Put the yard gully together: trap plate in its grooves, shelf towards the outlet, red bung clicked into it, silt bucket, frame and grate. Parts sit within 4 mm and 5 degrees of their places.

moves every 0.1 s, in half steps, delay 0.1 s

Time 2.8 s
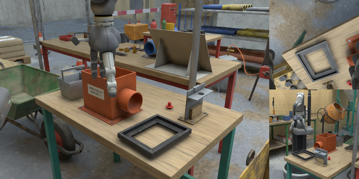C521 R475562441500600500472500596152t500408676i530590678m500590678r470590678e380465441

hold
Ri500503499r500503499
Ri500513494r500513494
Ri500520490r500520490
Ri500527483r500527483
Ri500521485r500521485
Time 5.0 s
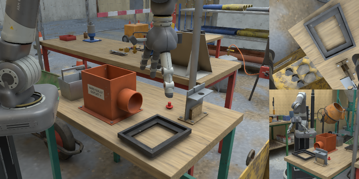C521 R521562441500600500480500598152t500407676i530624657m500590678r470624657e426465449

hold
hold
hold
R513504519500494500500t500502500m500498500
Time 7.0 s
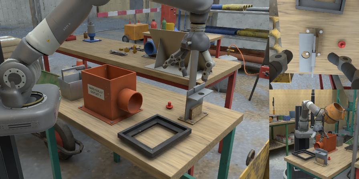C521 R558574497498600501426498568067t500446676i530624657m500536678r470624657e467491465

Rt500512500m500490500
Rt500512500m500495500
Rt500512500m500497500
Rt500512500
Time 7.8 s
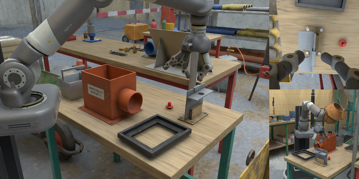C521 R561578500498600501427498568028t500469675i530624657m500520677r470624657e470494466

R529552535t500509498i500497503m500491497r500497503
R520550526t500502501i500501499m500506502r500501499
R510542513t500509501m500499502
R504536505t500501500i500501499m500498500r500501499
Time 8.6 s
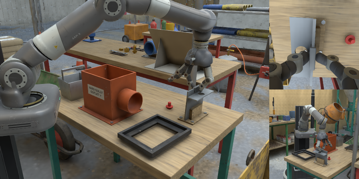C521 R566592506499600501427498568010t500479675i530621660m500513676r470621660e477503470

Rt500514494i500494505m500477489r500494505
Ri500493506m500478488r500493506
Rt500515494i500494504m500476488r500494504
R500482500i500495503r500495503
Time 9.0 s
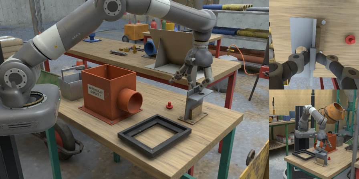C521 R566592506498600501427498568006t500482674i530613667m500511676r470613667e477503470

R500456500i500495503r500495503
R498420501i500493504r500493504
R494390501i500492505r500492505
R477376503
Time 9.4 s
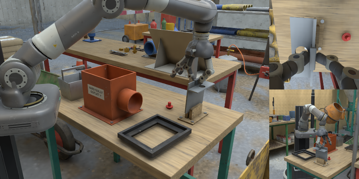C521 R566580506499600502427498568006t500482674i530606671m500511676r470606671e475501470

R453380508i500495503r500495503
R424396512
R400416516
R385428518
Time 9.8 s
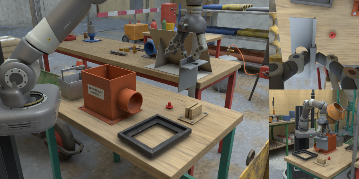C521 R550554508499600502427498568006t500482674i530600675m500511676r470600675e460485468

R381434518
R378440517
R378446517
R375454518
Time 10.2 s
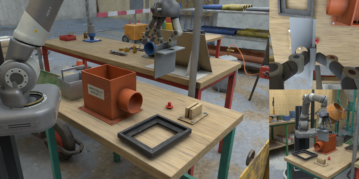C521 R524541512500600502427499568006t500482674i530600675m500511676r470600675e437470464

R371464520
R369478521
R367492520
R375506518
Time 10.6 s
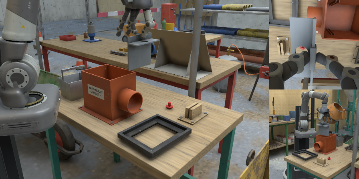C521 R499536516500600502427499568006t500482674i530600675m500511676r470600675e420464461

R387516517
R412520515
R439518510
R467512504
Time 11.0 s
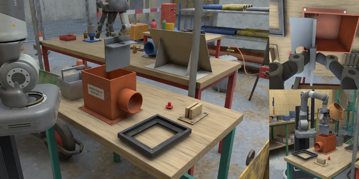C521 R477539519500600501427499568006t500482674i530600675m500511676r470600675e402462456

R487504501
hold
hold
R502502499
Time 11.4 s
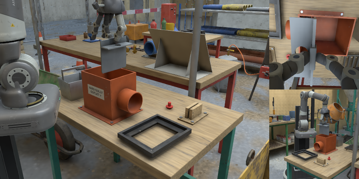C521 R474540519499600501427498568006t500482674i530600675m500511676r470600675e399462455

R503518501497500499500
R502536504497500497500
R501552502497498497500
R500562500
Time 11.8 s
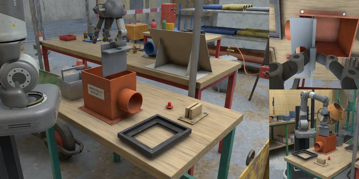C521 R474546520500600499426500568006t500482674i530600675m500511676r470600675e400462456

R500568500
R500574500
R499582498
R497588499
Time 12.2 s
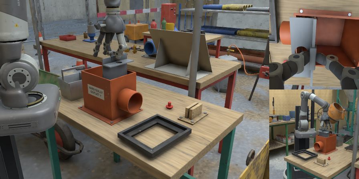C521 R475562520500600499426501567006t500482674i530600675m500511676r470600675e404462458

R498590501
R500584500
R499566498
R497544499
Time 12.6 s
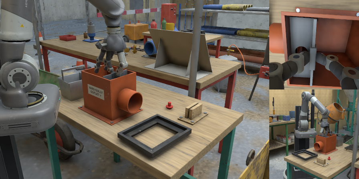C521 R475583519500600499426501567006t500482674i530600675m500511676r470600675e413463462

R498520501
R500504500
hold
hold
R498502501t500507497m500487494
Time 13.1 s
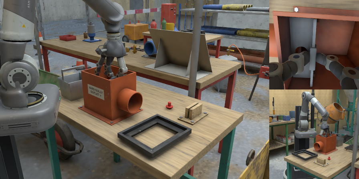C521 R474586520500600499426501567006t500482674i530600675m500511676r470600675e415463462

R496500502t500501500m500499500
Rt500498500m500501500
Rt500498500m500502500
hold
R500500500
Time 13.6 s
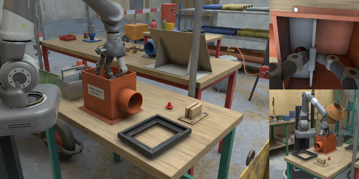C521 R474586520500600499426501567011t500479675i530600675m500513676r470600675e414463462

R500496500
R500476500
R503450501
R512424501
R530412504t500496500i500510494m500508501r500510494
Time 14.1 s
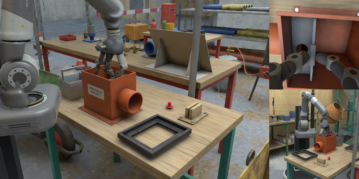C521 R474580520500600499426501567011t500478675i530600675m500513676r470600675e412463461

R569436509t500494501i500517489m500511502r500517489
R607468514500502500500i500518487m500510501r500518487
R627492516t500496501i500512491m500506501r500512491
R626504514i500509492m500503501r500509492
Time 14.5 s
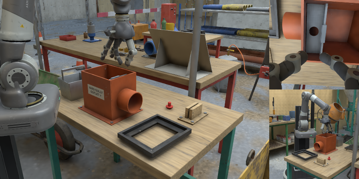C521 R488566522500600500426501568025t500474675i530614666m500522677r470614666e417464462

R620522515500500500500i500506495r500506495
R616542514i500505496m500501500r500505496
R606566512m500501500
R590586511501502497500
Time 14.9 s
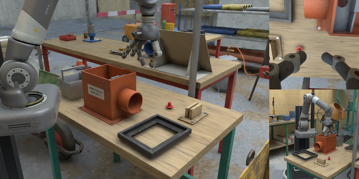C521 R518572526499600499427500568030t500472676i530625657m500525678r470625657e445475471

R574602509
R562610507
R551602506
R542588506
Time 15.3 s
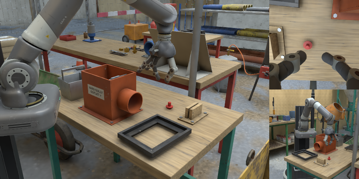C521 R532591528499600499427500569030t500472676i530625657m500526678r470625657e458485475

R530566504
R519544503
R507522501
hold
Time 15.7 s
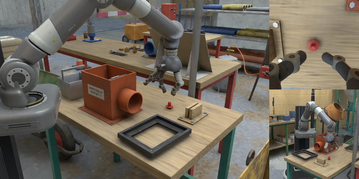C521 R539606529499600499427500569030t500472676i530625657m500526678r470625657e466494478

hold
R500500500
R502504499
R503520501
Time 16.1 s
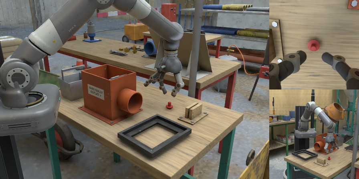C521 R539607529500600500427500569030t500472676i530625657m500526678r470625657e466494478

R503540503
R506552504
R505554502t500504500m500496500e517526514
R503546501m500495500e512520512
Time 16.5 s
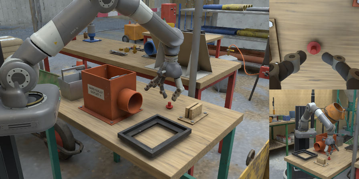C521 R540616529500600499427500569030t500472676i530625657m500526678r470625657e470499480

R498534501t500505500m500495500e510514507
R498518501t500502500m500497499e505506502
R500506500t500507498i500497502m500488496r500497502e503502501
Rt500502500i500499500m500496499r500499500
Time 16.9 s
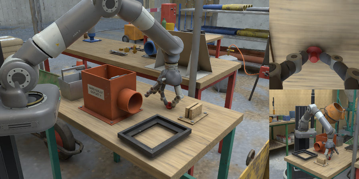C521 R540623529500600499427500569021t500477676i530625657m500521678r470625657e472501481

Rt500508497i500496503m500488496r500496503
Rt500513495i500493505m500480492r500493505
Rt500517493i500492506m500475488r500492506
R500496500i500492506m500474488r500492506
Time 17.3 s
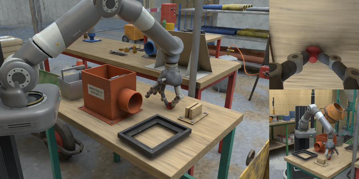C521 R540623529500600500427500569015t500479675i530620660m500517677r470620660e472501481

R500478500i500492505r500492505
R497454499500502500500i500492505r500492505
R490424498501508502500i500492505r500492505
R483402497501516502500
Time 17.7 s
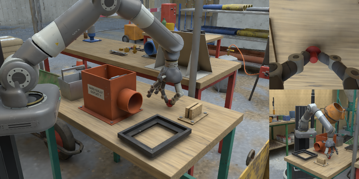C521 R540616529500600500428500570014t500481674i530609668m500518678r470609668e468496480

R473390492501528502500i500494504r500494504
R458390490501538502500i500494504r500494504
R449392488501548502500i500494504r500494504
R439398485501556502500i500493504r500493504
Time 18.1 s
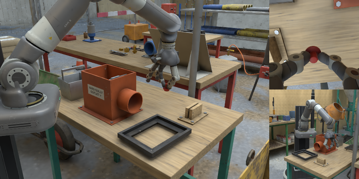C521 R534595528500600501443499582014t500481674i530602672m500518678r470602672e459486477

R428406481503564501500
R419414479503568503500
R407426478503572503500
R400444476502576504500
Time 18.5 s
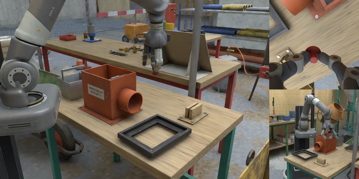C521 R516571524501600504493496600014t500481674i530596676m500518678r470596676e434470469

R392466473503576501500
R389486472503572501500
R397502475503562501500
R415512481501552502500
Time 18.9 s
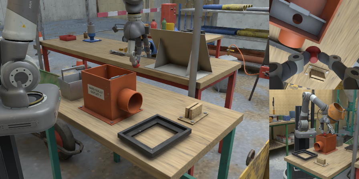C521 R493565518504600506547493588014t500481674i530596676m500518678r470596676e412463460

R437516486501538502500
R458512490501524502500
R481506495
R495502498
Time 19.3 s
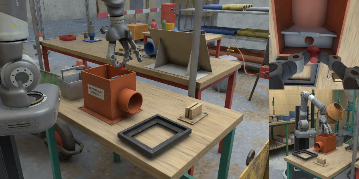C521 R480568515505600506568493573014t500481674i530596676m500518678r470596676e404462456

R500500500498500501500
R502500499
hold
R500504500t500518492m500468483
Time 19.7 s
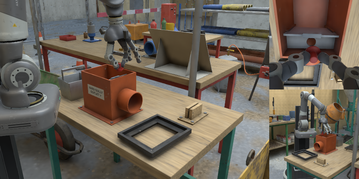C521 R480568515505600505568493573014t500481674i530596676m500518678r470596676e404462456

R498520501496500506500t500529484i500501499m500453469r500501499
R499540503491500510500t500532482i500500499m500450465r500500499
R502558504i500499500m500449464r500499500
R498566501t500532482
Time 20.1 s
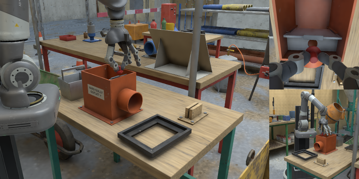C521 R480573515501600502568498573014t500481674i530596676m500518678r470596676e409462459

R497552499
R500536500
R500528500
R499526498
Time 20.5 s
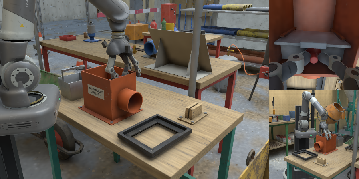C521 R480584515500600501568500573013t500481674i530595676m500518678r470595676e414463462

R499524498
R499532498498500501500
R499534498
hold
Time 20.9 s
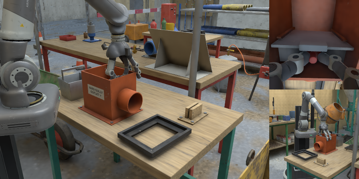C521 R480587515502600502568498573014t500480674i530596675m500517677r470596675e415463463

hold
R499516498t500530485i500501500m500454470r500502500
R499504498t500516494i500506497m500473487r500506497
R497502499t500499500i500514492m500498498r500513493
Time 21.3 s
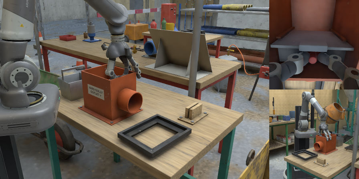C521 R480587515502600502568497573014t500480674i530597675m500517677r470597675e415463463

R499502498t500492502i500521487m500508501r500521487
Rt500491502m500509501r500519487
Rt500491503i500513491m500510502r500515488
R500496500t500493502i500509493m500504501r500508493
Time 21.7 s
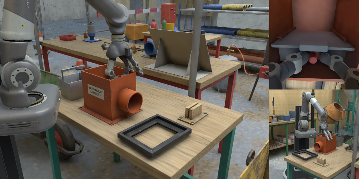C521 R480587515501600501568499573024t500476675i530616664m500523677r470617664e415463463

R497476499t500494502m500501500
R496454502500498500500t500499500m500498499
R478436514500486500500t500502500m500498500
R455432531500474500500t500503499
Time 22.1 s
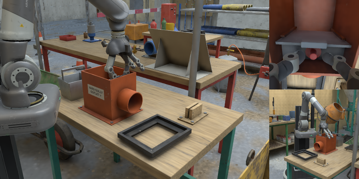C521 R480581515500600501568499574034t500469677i530624657m500526678r470624657e412463461

R427448548500458500500
R407470561502446499500
R396484568502442499500
R395492568501442502500t500501500
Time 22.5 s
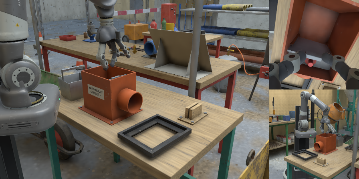C521 R462570527501600502537498593030t500472676i530625657m500525678r470624657e401461456

R396498568503442501500
R397500569503442501500
R395500568503442501500
R396500568503442503500
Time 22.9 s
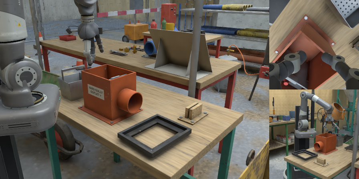C521 R438569542500600503493497600029t500473676i530625657m500525678r470624657e400462458

R396502568503442503500
R396500568503442503500
R407500561503448503500
R420500553503456503500
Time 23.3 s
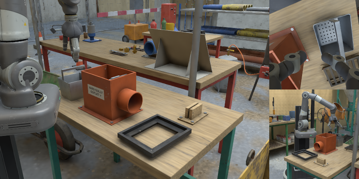C521 R418569555498600504455496589029t500473676i530625657m500525678r470624657e402462463

R443500538501468502500
R463502525501480502500
R481502513503490501500
hold
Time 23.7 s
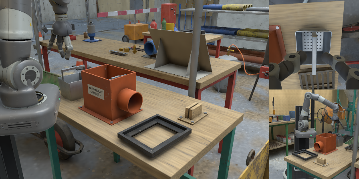C521 R404569564496600504433495574029t500473676i530625657m500525678r470624657e405463470

R500498500
hold
R503502501
R510514509
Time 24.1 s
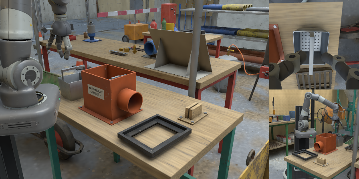C521 R404569564496600505433494574029t500473676i530625657m500525678r470624657e405463469

R521528517
R531544526500498500500
R535552530
R528552525
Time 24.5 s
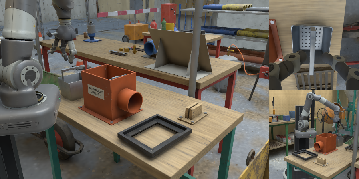C521 R410578570496600504432494573029t500473676i530625657m500525678r470624657e411466478

R517548514t500504500m500495500
R507540506t500505500m500494500
R503532501t500505500
R502518499t500504499m500495498r500500501
